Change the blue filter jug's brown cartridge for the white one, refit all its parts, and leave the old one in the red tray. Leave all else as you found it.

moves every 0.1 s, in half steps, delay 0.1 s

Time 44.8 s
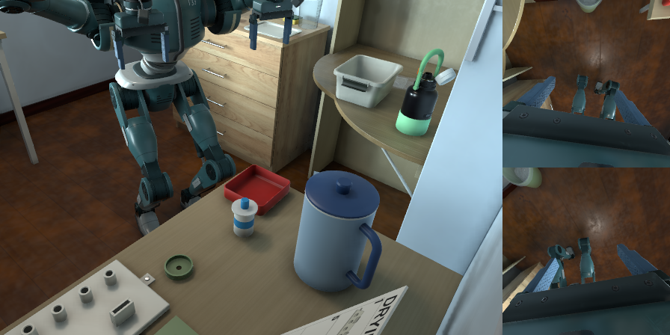C536 R437601499499600500417499444110e364558495 L523597540500600500418500443110e550554609

hold
B502499500
B508497501
B516494502
B525491503
B533489504
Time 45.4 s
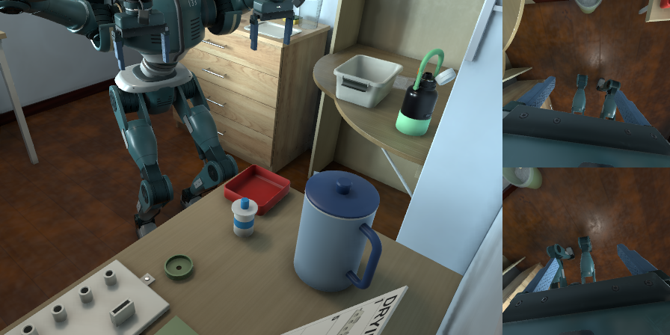C536 R438601497499600500417499444110e365558492 L524597537500600500418500443110e551554606

B540486505
B546484506
B552481507
B558479508
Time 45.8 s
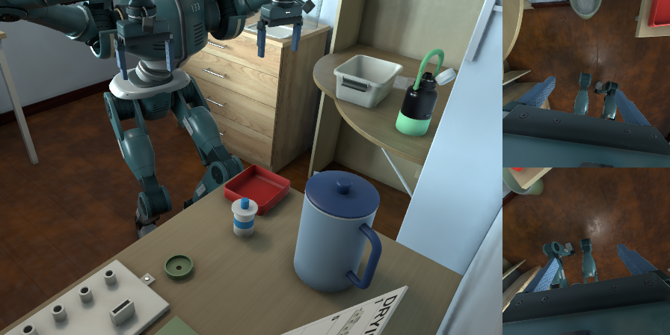C536 R444601480499600500418499443110e371558475 L529597522500600500419500442110e555554592

B562478508
B565477508
B568476508
B569476509
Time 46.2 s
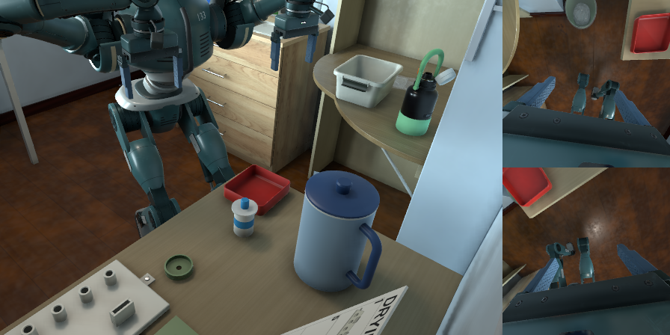C536 R454601455499600500419499441110e380558448 L538597498500600500420500440110e562554568

B570476509
B569476509
B568476509
B565477508
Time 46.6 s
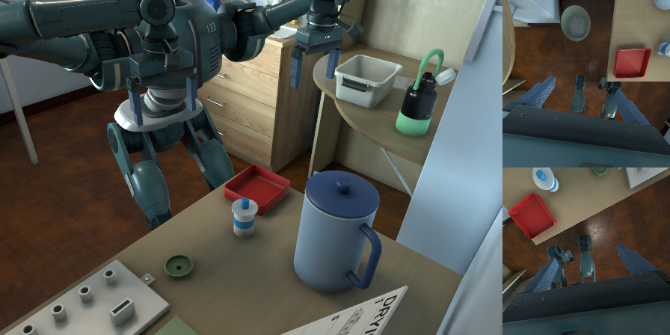C536 R466601426499600500421499439110e392558417 L549597472500600500422500438110e571554542

B561478508
B557480507
B552482507
B546484506
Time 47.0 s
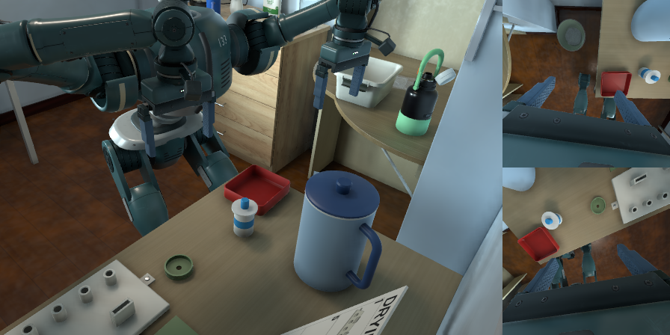C536 R477601400499600500422499437110e404558390 L559597448500600500423500436110e579554519

B538486505
B531488504
B523491503
B516494502
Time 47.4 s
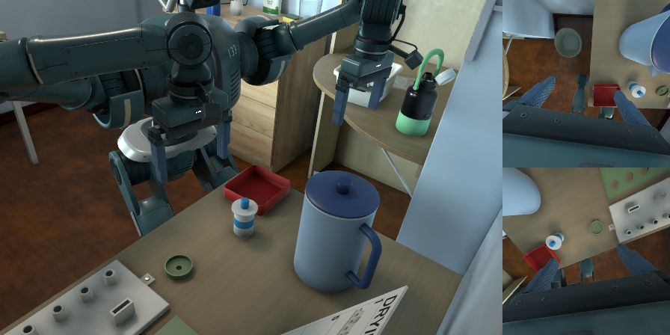C536 R484601383499600500423499436110e411558372 L565597432500600500424500435110e585554504

hold
hold
hold
hold
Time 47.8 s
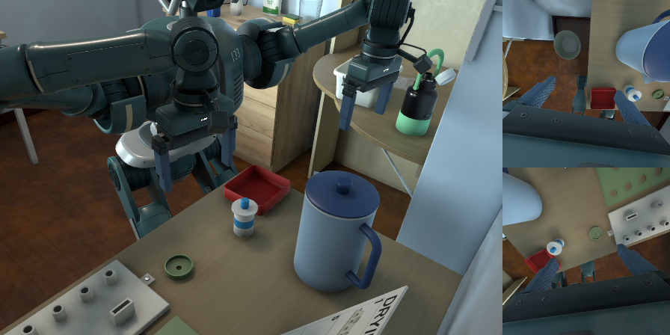C536 R486601379499600500423499436110e413558368 L567597429500600500424500435110e586554500

hold
hold
hold
R516498502500500500460 L510500507500500500460
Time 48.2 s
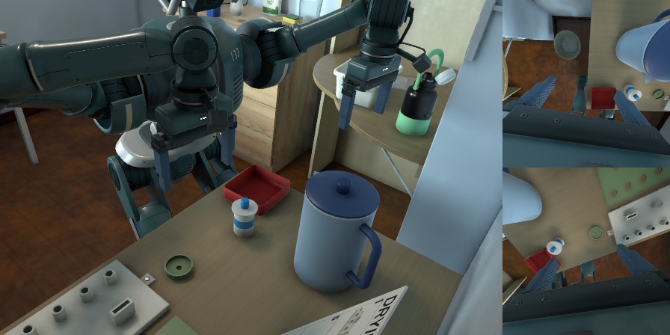C536 R486601380499600500423499436110e413558368 L567597429500600500424500435110e586554500

R535496504500500500460 L518500516500500500460
R566492509500500500460 L524500521500500500460
R590488510500500500460 L523500520500500500460
R606486512500500500460e603470510 L514500511500500500460
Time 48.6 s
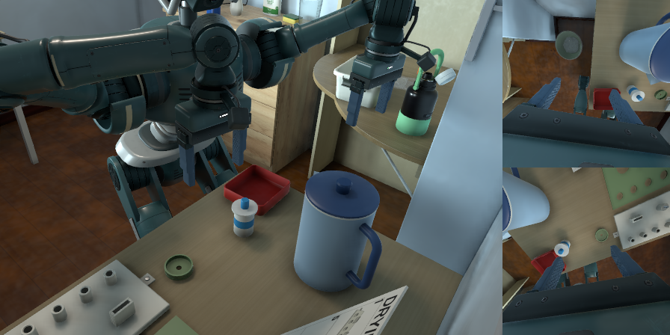C536 R495599381499600500423499436083e420556367 L570597432500600500424500435087e587555503

R610484513e605474516 L506500505500500500460
R610486513e606480522 L500500500501500498467
R610486513e605490526
R610486513e605494534 L498500499500500500500
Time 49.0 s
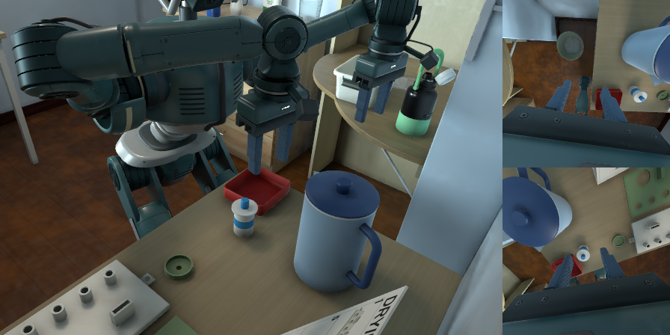C536 R518596383499600500423499436048e442550370 L572597433500600500424500435051e588556505

R610486513e604500541 L500500500
R609486512e603504550
R602488511500500497500e598510553
R577490508e574510545
